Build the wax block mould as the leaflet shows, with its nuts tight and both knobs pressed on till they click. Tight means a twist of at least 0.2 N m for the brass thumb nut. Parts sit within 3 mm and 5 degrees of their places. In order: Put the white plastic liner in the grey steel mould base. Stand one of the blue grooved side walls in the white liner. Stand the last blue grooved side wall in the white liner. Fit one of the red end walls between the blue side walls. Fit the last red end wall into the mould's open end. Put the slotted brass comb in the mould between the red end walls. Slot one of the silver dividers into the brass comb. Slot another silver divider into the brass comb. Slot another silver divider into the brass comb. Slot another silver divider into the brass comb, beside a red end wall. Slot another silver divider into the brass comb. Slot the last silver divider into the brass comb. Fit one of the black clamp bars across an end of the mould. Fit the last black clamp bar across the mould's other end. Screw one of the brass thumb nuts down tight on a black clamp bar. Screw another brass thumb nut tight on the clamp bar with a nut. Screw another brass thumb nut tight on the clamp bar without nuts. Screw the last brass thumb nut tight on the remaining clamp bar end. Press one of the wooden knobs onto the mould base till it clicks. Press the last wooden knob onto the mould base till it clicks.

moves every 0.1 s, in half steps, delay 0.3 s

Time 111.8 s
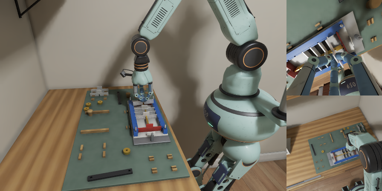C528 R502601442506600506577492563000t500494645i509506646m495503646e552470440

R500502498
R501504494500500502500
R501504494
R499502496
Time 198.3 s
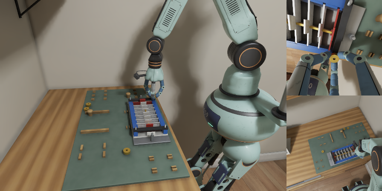C528 R515604457500600500523500597018t500483646i514509646m485509646e558467448

R500498500502610500500t500502499i497498499m503498499
R500498500502604500500t500499500i501500500m499501500
R500498498500566500500t500497500i503502500m497501500
Rt500497500m497501500
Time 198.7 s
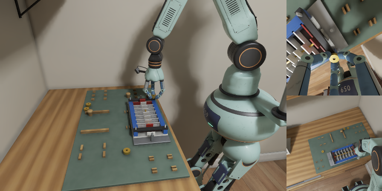C528 R515604457500600500593500538019t500483646i514510646m484509646e558467448

hold
R500502500500500500500i502501500m499501500
R500502500500492500500t500499500i502500500
R500500500500454500500i502500500
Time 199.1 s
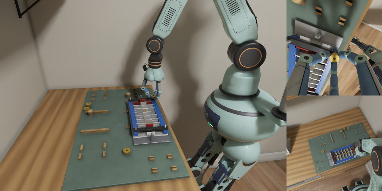C528 R514604457500600500600500499025t500480646i517511646m482510647e558466448

R500500500500412500500t500499501i502500500
R502500500500392500500
R500500500500388500500t500499500m499501500
R500500500500390500500
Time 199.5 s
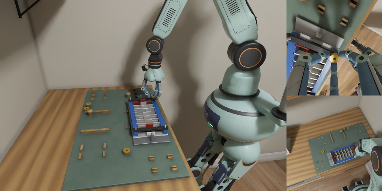C528 R514604457500600500599500514028t500478646i519512646m481511647e558467448

R500500500500390500500
R500500500500388500500
R500500500500388500500
R500500500500390500500
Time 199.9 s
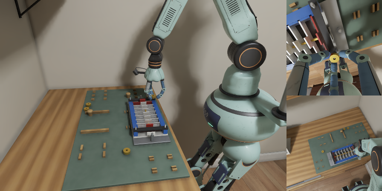C528 R515604457500600501557500582030t500477646i520512646m480511647e558467448

R500500500500390500500
R500500500500390500500
R500500500500390498500
R500500502500390498500
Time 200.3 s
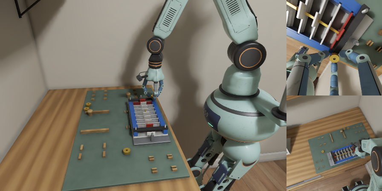C528 R515604457499600501476499597030t500477646i520512646m480512647e558466448

R500500500500390500500
R500500500500390500500
R500500500500388500500
R500500500500388500500
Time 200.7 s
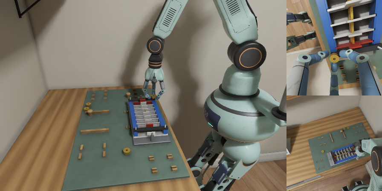C528 R515604457499600501412499547030t500477646i520512646m480512647e558466448

R500500500500388500500
R500500500500390498500
R500500500500390498500
R500500500500390500500
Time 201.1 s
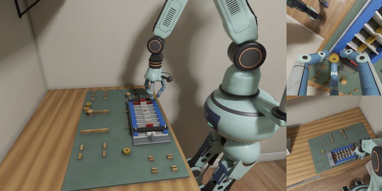C528 R515604457499600500411499455030t500477646i520512646m480512647e558466448

R500500500500390500500
R500500500500388500500
R500500500500388500500
R500500500500390500500
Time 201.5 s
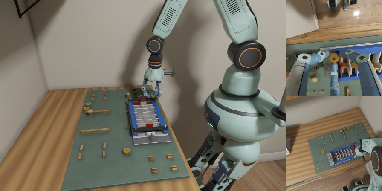C528 R515604457499600500463500407030t500477646i520512646m480512647e558466448

R500500500500390500500t500504500i496497500m505498500
R500500500500390500500
R500500500500398500500t500504500i496497500m505497500
R500500500500438500500t500504500i496498500m505497500
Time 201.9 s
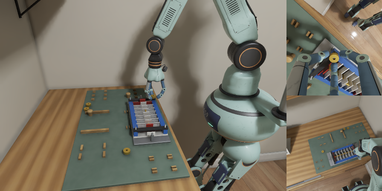C528 R515604457500600500545500411030t500477646i520512646m480512647e558467448

R500500500500478502500t500499500i500500499m505497500
Rt500504498i493496496m507496496
R500500500500500500500t500513494i483489490m517490489
Rt500517492i479487488m521489486
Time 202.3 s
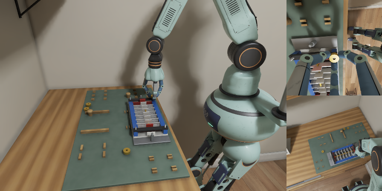C528 R515604457500600501592500461021t500481647i516510647m484509648e558466448

R498498500500508500500i480488488
R500498500500550500500
R500498500500592500500
R500498500500612500500t500516492i478489487m521487486
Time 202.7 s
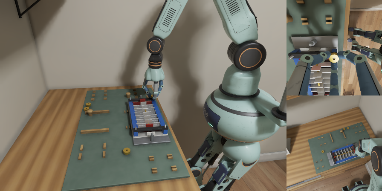C528 R515604457499600501592501462018t500482646i515508646m486508646e558467448

R500498500500614500500t500519490i475488484m523485483
R500498500500614500500t500521488i473486482m526484481
R500498500500614500500i473486481m526483480
R500498500500616500500
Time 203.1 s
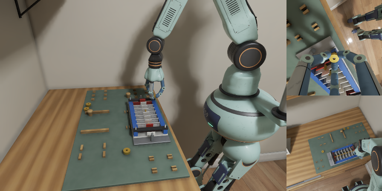C528 R515604457499600500546501411018t500483646i515508646m486509646e558466448

R500498500500616500500
R500498500500616500500
R500498500500614500500
R500498500500616500500
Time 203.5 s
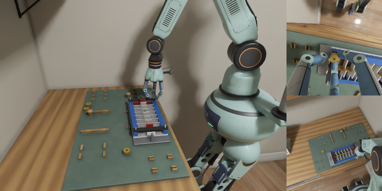C528 R515604457499600500473500404017t500483646i515508646m486509646e558467448

R500498500500614500500
R500498500500616500500
R500498500500616500500
R500498500500616500500i472487482
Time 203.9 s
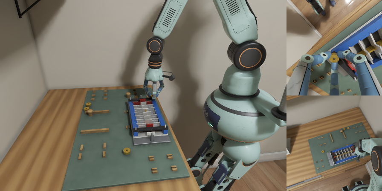C528 R514604457499600500409500459017t500483646i515507646m486509646e558467448

R502498500500616502500
R502498500500616502500
R500498500500610500500
R500498500500588500500i471488481m524480480
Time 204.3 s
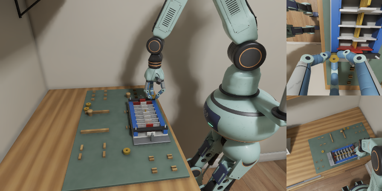C528 R514604457499600501416499554017t500483646i515507646m487509646e558467448

R500498498500562500500
R500498498500550500500m522478481
R500498498500548500500
R498496498500546500500i471489481m521476480
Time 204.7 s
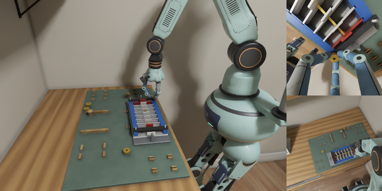C528 R515604457499600501468499595017t500483645i516507646m489511646e558467448

R498496500500544500500
R498498500500534500500
R500498498500522502500i470490481m520475480
R500498498500518502500
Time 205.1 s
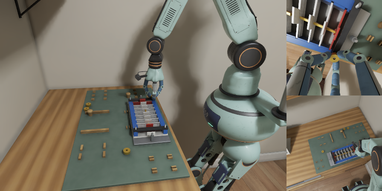C528 R515604457500600501504499600017t500483645i516507646m489512646e558467448

R498498500500516500500t501521488i470491481m519474480
R500500500500494500500
Rt501521488m519473480
hold
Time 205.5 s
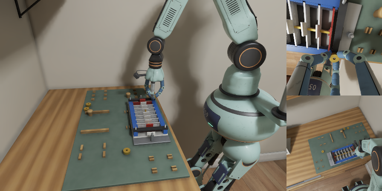C528 R515605457499600501525500597017t500483645i515507646m489512646e558467448

hold
Rt501521488i472490482m519473480
Rt500512494i483494491m511484490
Rt500501499i498499499m501498499
R500498498t500498500i502501500m498501500
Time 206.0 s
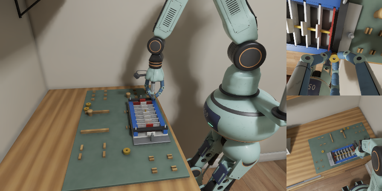C528 R515605457499600501520500598017t500483646i514509646m489511646e558466448

Rt500497500i503502500m497502500
Rt500494500i504503500m493502500
Ri505503500m491501500
Rt500497501m493500501
hold
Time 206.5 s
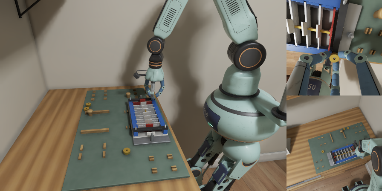C528 R515604457499600501521500598022t500480646i517510646m487513646e558466448

Rm499499500
Ri500500501m500499500
R498492500500498500500
R492478500500492500500
R477470498500476500500t500499500i501500500m499500500
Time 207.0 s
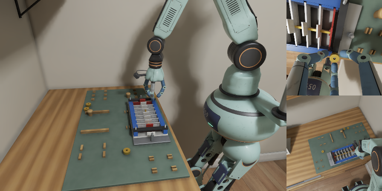C528 R515604457499600501521500598034t500475647i522513646m478513647e558466448

R458474496500456500500
R438484496500434500500t500499500
R419494494500416498500
R411498493500404500500
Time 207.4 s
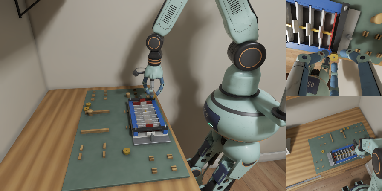C528 R512600457499600501512500599034t500475647i522513647m478513647e560465448

R407500494500402500500
R407500492500402500500
R407500492500400502500
R409500494500400502500
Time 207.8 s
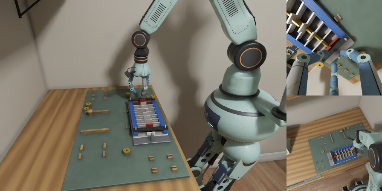C528 R494598455499600500446499584035t500474647i523513647m477513647e550472447

R407500494500400500500
R407500492498400500500
R407500492498400502500
R407500492498400502500
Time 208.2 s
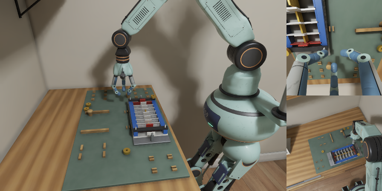C528 R473598454500600501403499524035t500474647i523513647m477513647e539482447

R407502492500402502500
R411506493500404502500
R420514496498414502500
R436526496498430502500
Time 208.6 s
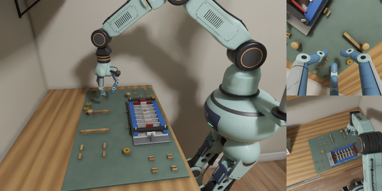C528 R455598453500600500409500459035t500474647i523513647m477513647e531492447

R455540497500452502500
R473540497500472502500
R487530498500488502500
R496516499
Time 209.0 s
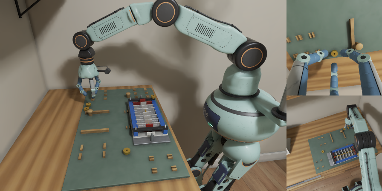C528 R437602451500600500455500411035t500474647i523513647m477513647e519515447

R500506500
hold
hold
R500504502500490500500
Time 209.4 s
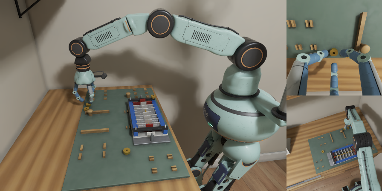C528 R434608451500600500463500407035t500474647i523513647m477513647e518519447

R500508502500480500500
R500514502498476500500
R500518502498478500500
R500522502500486500500
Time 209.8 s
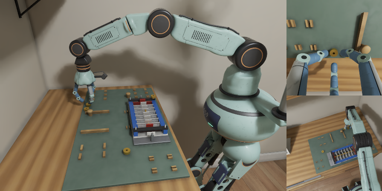C528 R435608451499600500466500406035t500474647i523513647m477513647e518519447

R500522500
R500516500
R500510500t500505500i495498500m505498500
hold
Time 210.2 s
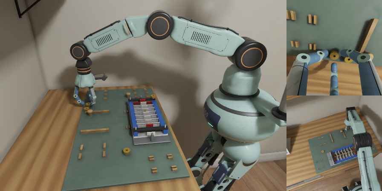C528 R435612452500600499481499402035t500474647i523513647m477513647e517522447

Rt500505500i495497500m505498500
Rt500505500i495497500m505497500
Rt500505500i495497500m504497500
Rt500505500i495497500m505497500
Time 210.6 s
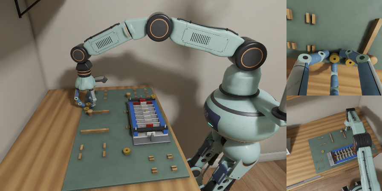C528 R435614452500600499481499402029t500478647i520511647m480512647e517522447

Rt500503499i496498498m504498498
Rt500506497i491495495m509495495
Rt500510494i486492492m514492492
Rt500511494i486492492m514492492
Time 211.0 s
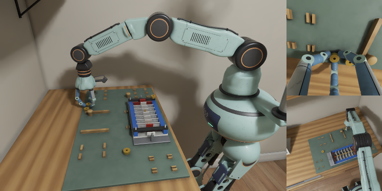C528 R435614452499600499481499402021t500482648i516509648m484510648e517522447

R502500500500498500500
R514494499500486500500i486492492
R533488502500472500500
R558478503500454500500
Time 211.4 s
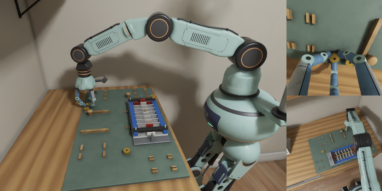C528 R435614452500600499481499402018t500483646i515509647m485509646e517522447

R578472503500438500500
R592466502500426500500
R600464500500420500500
R602464502500418500500
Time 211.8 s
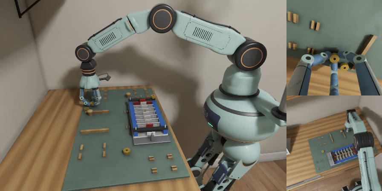C528 R442612452500600499502499400018t500483646i515509647m485508646e520512447

R602466502500416498500
R596470501502420498500
R588474503502426498500
R574482502500438498500m514494493
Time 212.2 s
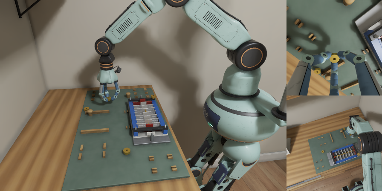C528 R463605452498600499557500418018t500483646i515509647m485508646e533489447

R555494501500454498500
R531504500500474498500
R510510500
R502508500502498498500
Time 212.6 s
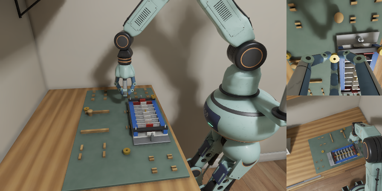C528 R482599452499600500592501460018t500483646i515509647m485509646e545476446

hold
R500500500500500500500
hold
hold
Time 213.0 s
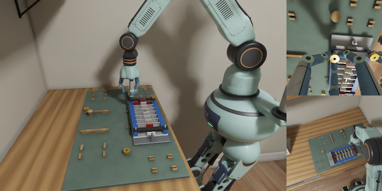C528 R486600452500600500596500472018t500483646i515509647m485509646e546475446

hold
R498502500
R496502503
R496504503
R500506500
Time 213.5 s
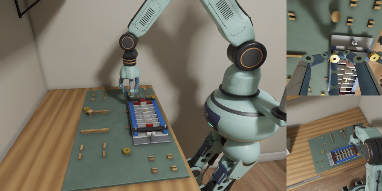C528 R486601452500600500596500472018t500483646i515509647m485509646e546475446

R500508500
R500506500
R500508500
R500508500
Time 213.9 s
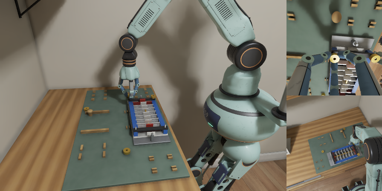C528 R486602453500600500596500472018t500483646i515509647m485509646e545476446

R500506500
hold
hold
R498500502500548500500
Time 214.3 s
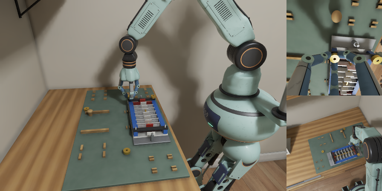C528 R486603453500600500596500472018t500483646i515509647m485509646e545477446

R498500502500594500500
R500500502500610500500
R500500500500610500500
R500500500502612500500
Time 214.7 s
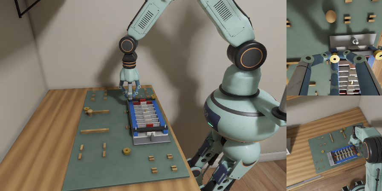C528 R486604453500600500580500440018t500484646i516509647m485510646e544477447

R500500500502610500500
R500500500500610500500t500509496
R500500500500612500500
R500500500500612500500
